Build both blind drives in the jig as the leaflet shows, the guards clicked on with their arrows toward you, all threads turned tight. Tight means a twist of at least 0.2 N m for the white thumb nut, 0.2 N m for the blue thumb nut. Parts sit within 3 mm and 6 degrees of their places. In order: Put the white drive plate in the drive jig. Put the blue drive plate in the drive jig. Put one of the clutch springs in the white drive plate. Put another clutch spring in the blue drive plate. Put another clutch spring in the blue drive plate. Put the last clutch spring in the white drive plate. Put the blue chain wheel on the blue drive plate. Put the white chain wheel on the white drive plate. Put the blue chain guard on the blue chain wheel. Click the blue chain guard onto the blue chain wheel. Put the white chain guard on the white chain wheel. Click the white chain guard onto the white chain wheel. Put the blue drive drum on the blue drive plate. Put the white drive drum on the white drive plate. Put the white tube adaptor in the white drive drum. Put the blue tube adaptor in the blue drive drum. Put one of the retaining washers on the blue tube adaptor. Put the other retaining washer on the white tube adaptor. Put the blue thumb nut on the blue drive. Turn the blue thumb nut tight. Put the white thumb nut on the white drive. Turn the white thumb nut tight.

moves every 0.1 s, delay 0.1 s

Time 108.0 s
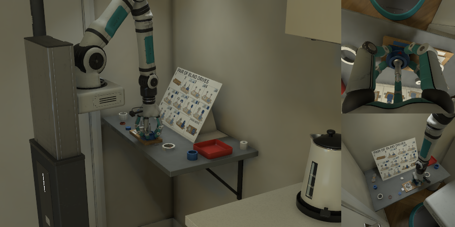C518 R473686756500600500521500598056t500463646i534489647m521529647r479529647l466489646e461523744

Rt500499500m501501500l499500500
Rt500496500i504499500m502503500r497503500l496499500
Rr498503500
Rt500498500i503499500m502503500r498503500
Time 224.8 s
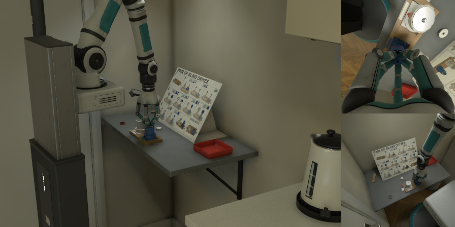C518 R473671756500600500597500476021t500480646i517494646m510515647r489515646l482494646e451512734

R499499498500553500500t500507497i489506494m491489493r506491495l513503494
R499500499500553500500
R500500499500553500500
R500500499500553500500
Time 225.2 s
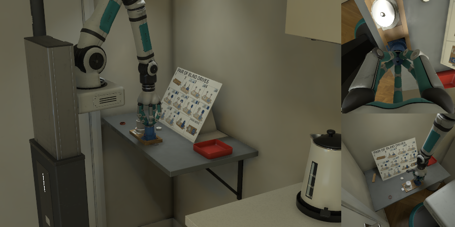C518 R473671756500600499552500415021t500480646i517494646m510515647r489515646l481494647e451512734

R499500498500553499500
R499499498500553499500
R499499499501553500500
R500500499501553500500
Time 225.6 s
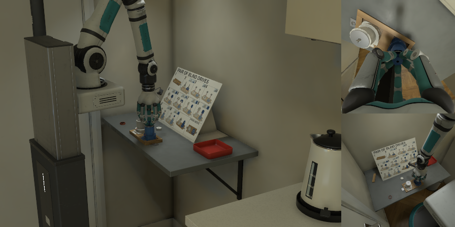C518 R473671756500600500486500401021t500480646i517495646m510515647r489515646l482494647e450512734

R500500499500549500500
R500499499500531500500
R499499498500512500500
Rt500506497i491504495m492490493r506494496l511503494
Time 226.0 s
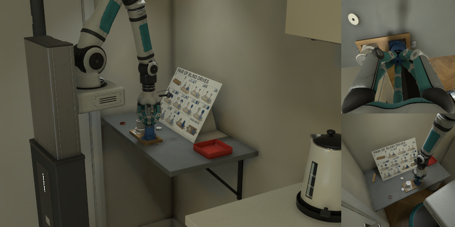C518 R473671756500600500442500418021t500480646i517494646m510515647r489515646l482494647e451512734

Rt500505498i493503497m493492495r505495497l509502496
Rt500504499i494503498m494494496r504496498l507502497
Rt500501499i498501499m498498499r501499499l502501499
Rt500500499i500500499m501500500r499500500l500500499
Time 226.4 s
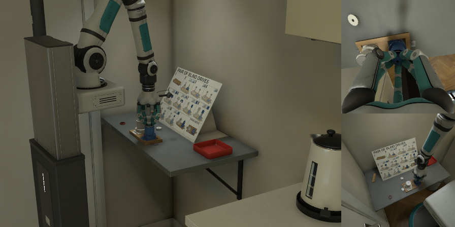C518 R473671756500600500442500418022t500480647i518494647m510515647r489515646l481494647e451512734

R500500499l499500500
Rt500499500i501500500m500501500r500501500
Rt500499500i501500500m500501500r500501500l499500500
Rt500497500i503500500m501503500r498503500l497499500
